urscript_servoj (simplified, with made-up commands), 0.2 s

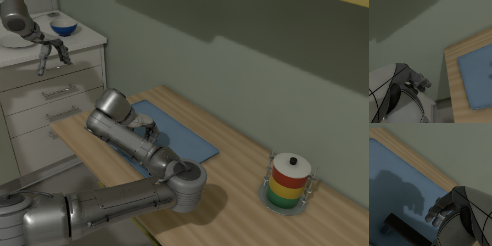R joints 69 53 -62 122 49 -102 98, 645 -177 92, 0 0 -100, 92 -39 0, 43, tips 14 21 134, 25 80 136, 6 81 135, -11 81 131. L joints 97 66 -65 91 -100 82 -133, 666 196 271, 0 0 -100, -100 0 0, 104, tips 9 10 133, 25 -112 135, 6 -113 135, -11 -113 131. Torso joints 590. Base. Camera -154 -698 830, 75 34 -56, 45 -89 7
right: servoj([1.2070, 0.9277, -1.0795, 2.1252, 0.8547, -1.7824, 1.7124])
right: rq_move(149)
right: set_thumb([0.014, 0.021, 0.134])
right: set_index([0.025, 0.080, 0.136])
right: set_middle([0.006, 0.081, 0.135])
right: set_ring([-0.011, 0.081, 0.131])
left: servoj([1.6845, 1.1464, -1.1427, 1.5796, -1.7392, 1.4228, -2.3166])
left: rq_move(0)
left: set_thumb([0.009, 0.010, 0.133])
left: set_index([0.025, -0.112, 0.135])
left: set_middle([0.006, -0.113, 0.135])
left: set_ring([-0.011, -0.113, 0.131])
set_torso([0.590])
set_base([0.000, 0.000, 0.0000])

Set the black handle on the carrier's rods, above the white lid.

right: servoj([1.2050, 0.9287, -1.0799, 2.1234, 0.8537, -1.7800, 1.7108])
right: rq_move(155)
right: set_thumb([0.014, 0.023, 0.134])
right: set_index([0.025, 0.078, 0.136])
right: set_middle([0.006, 0.079, 0.135])
right: set_ring([-0.011, 0.079, 0.131])
left: servoj([1.6855, 1.1459, -1.1427, 1.5779, -1.7386, 1.4236, -2.3179])
